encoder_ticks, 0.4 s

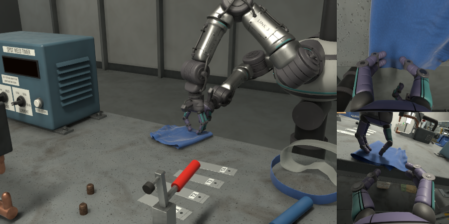R joints 74 1 72 79 62 -13 -96, 312 206 888, 7 99 -14, 94 -2 33, 40, tips 0 -26 96, 8 25 97, -8 26 97. L joints 137 -7 -32 123 53 -33 106, 267 284 881, 0 0 -100, 100 -8 0, 21, tips 0 16 96, 8 -16 97, -8 -15 97. Torso joints 289. Camera -191 1132 1272, 51 -79 -33, -84 -54 -2
2892,2057,2863,2942,2755,1902,961,40,0,-26,96,8,25,97,-8,26,97,3609,1969,1689,3445,2655,1675,3257,21,0,16,96,8,-16,97,-8,-15,97,289

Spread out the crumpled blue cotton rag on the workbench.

2892,2057,2863,2942,2755,1902,961,41,0,-26,96,8,25,97,-8,26,97,3605,1972,1692,3443,2658,1680,3256,21,0,16,96,8,-16,96,-8,-15,97,289
